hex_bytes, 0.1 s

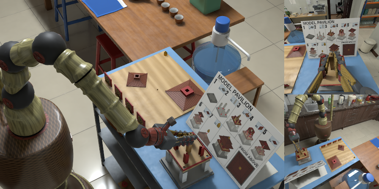R 170 1284 960, 71 57 40, 49 1 -87, 15. Camera 1507, -1 73 68, 100 1 0

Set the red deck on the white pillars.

7ED7FF813800800800EE3
